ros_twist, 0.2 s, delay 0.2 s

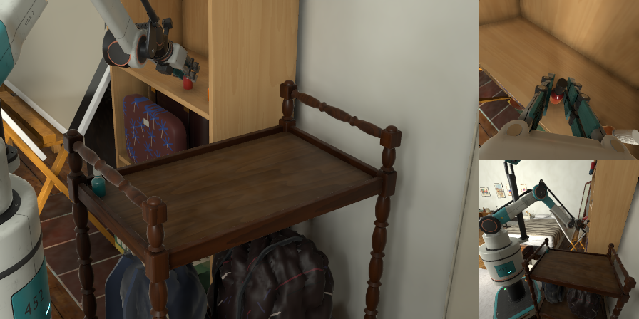R 172 929 795, 21 78 -58, 97 -26 0, 26. Camera 637 -890 1420, -15 89 -43, 98 18 1

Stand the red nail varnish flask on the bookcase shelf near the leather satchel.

twist: {linear: {x: -0.003, y: 0.000, z: -0.003}, angular: {x: 0.00, y: 0.00, z: 0.00}}
gripper: {position: 0.045}
